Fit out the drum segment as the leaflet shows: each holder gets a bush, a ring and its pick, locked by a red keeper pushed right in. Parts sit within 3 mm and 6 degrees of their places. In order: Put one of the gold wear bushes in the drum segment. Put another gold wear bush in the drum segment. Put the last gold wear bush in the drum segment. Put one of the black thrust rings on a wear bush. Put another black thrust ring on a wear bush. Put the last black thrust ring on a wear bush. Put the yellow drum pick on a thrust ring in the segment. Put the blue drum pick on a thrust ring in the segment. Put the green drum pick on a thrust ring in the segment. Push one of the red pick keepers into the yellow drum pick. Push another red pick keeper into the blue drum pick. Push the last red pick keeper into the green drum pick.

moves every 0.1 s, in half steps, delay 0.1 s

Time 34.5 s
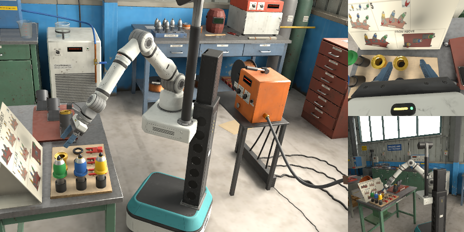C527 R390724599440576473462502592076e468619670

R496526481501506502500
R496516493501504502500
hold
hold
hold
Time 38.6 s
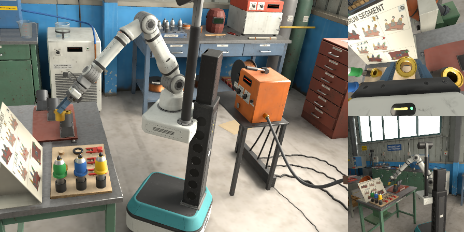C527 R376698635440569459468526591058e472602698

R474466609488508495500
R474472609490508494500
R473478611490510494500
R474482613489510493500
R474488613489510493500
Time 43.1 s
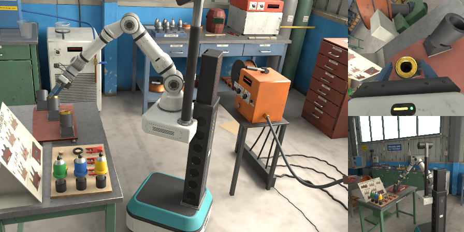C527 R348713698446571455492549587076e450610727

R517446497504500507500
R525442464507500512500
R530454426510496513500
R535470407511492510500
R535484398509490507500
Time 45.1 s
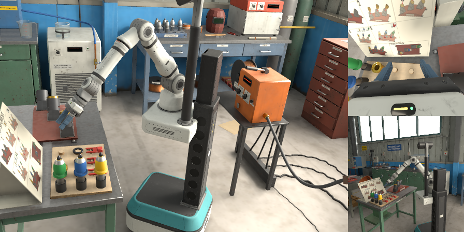C527 R382710613443572460457515589076e468609685

R534534401509492504500
R534536401509492504500
R533536403508494505500
R533536406508494505500
R526536419508496505500
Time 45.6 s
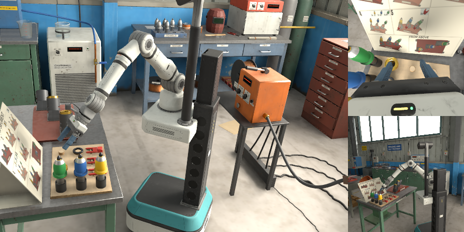C527 R392720587443573462451506587076e469620669

R515536435507498503500
R506534459504500502500
R498528478503502501500
R497516490
hold
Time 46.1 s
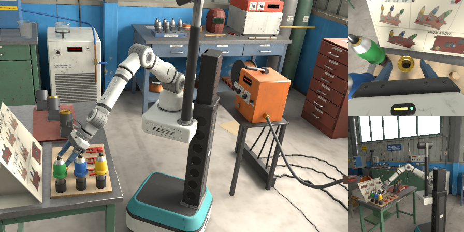C527 R395729572442574466450500586076e469632657

hold
hold
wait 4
R493516497500500500496
R486532492
R483540491
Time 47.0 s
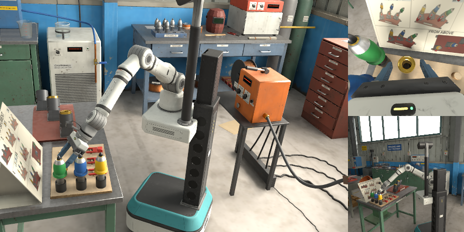C527 R395730572442574466450500587072e469633656

R486530492
R493516497
R499506498
hold
hold
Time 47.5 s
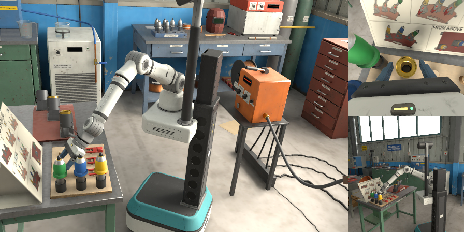C527 R392737570442574466450500587072e466639654

hold
R500498500500500500471
hold
R500500500
hold
hold
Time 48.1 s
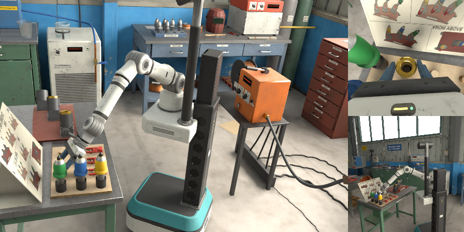C527 R392737570442574466450500587057e466639654

hold
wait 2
R500480500
R500456500
R497426507494498501500
R493412520488500503500
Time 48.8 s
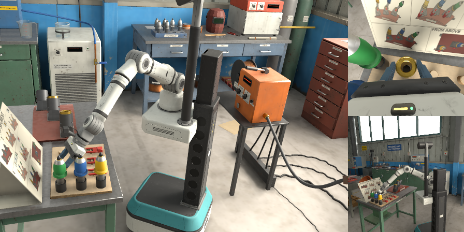C527 R392734570442574466450500587057e467637655

R481414546485502502500
R474424569486504499500
R466436588486506497500
R465442593485508495500
R466448595485510495500
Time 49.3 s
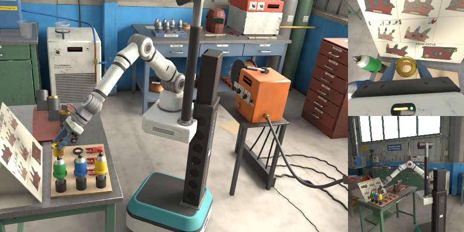C527 R387714583441570459452511587057e468621669

R464450596485510495500
R465452598485510495500
R463454599484510496500
R463456599484510496500
R463456599485510495500
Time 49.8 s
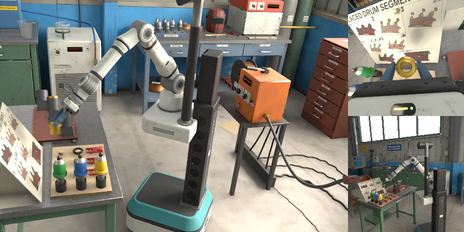C527 R377701608441567454460525588057e468609686

R463458599485512495500
R462462600485512495500
R460464601487512494500
R461466602487512494500
R464470603486512492500
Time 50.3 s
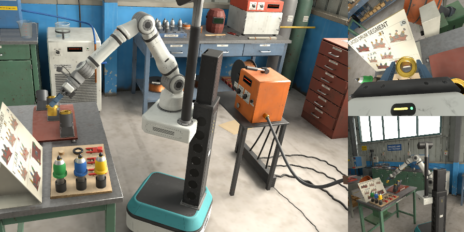C527 R367692634440563451470539587057e469602702

R462472604486512492500
R460478605488514491500
R460480605489514490500
R462484604489514490500
R460490605490512492500
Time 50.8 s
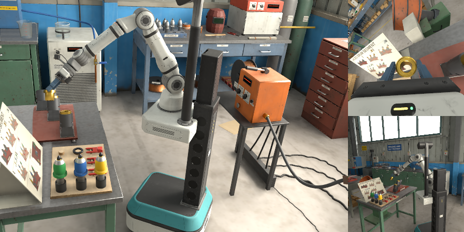C527 R357686661440563451484550585057e468600713

R460496605489512490500
R461502607491514489500
R461508607492514486500
R463514606492512486500
R460518605492512486500
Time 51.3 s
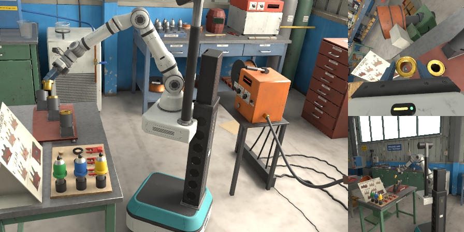C527 R346686688441565453499558581057e462602723

R462522604494512485500
R464524603495512487500
R465524605495512487500
R464526603495512487500
R464526600496512486500
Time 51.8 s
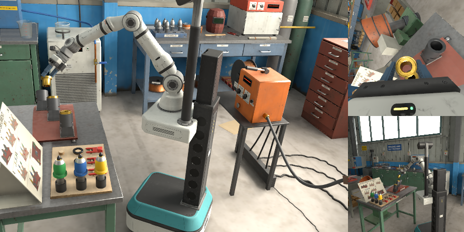C527 R336692715445570455515562577057e451609734

R472530586496510486500
R479532571497508488500
R488530547498504489500
R493524527500502493500
R498512513500502496500
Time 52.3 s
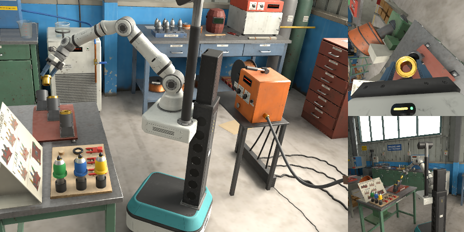C527 R329701736451576457528561574057e442620743

hold
hold
hold
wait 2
R502496499498500501500
hold
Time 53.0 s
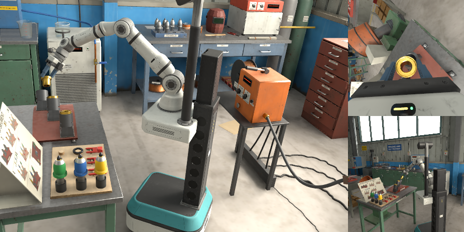C527 R328702737452577457530560574057e441621744

hold
R503496501
hold
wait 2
R487508505
R472520512
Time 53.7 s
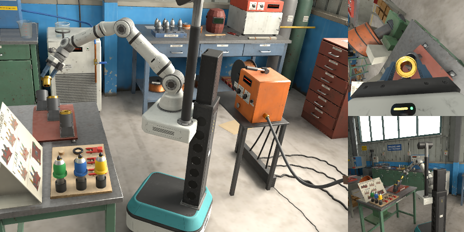C527 R328702737452576457530561574057e441621744

R463534515
R465536512
R478528502
R490520492
R502516487
